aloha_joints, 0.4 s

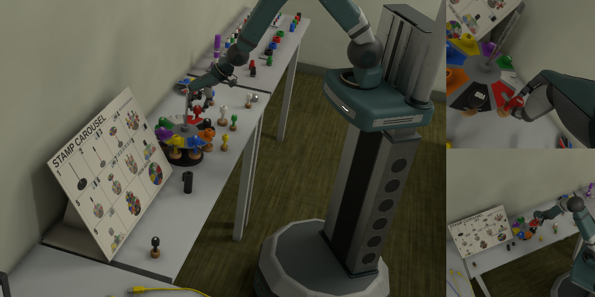R joints 20 35 120 -14 0, 558 -165 127, 2 0 -100, 94 -35 2, 12, tips 15 29 124, 15 66 125, 7 45 63. Torso joints 702. Base. Camera 1074 1407 1071, -31 -77 -55, -95 31 9
[0.348, 0.617, 2.100, -0.242, 0.005, 0.13, 0.015, 0.029, 0.124, 0.015, 0.066, 0.125, 0.007, 0.045, 0.063, 0.702, 0.000, 0.000, 0.000]

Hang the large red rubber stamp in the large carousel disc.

[0.294, 0.638, 2.067, -0.232, 0.006, 0.00, 0.016, 0.038, 0.122, 0.017, 0.056, 0.123, 0.007, 0.045, 0.063, 0.702, 0.000, 0.000, 0.000]
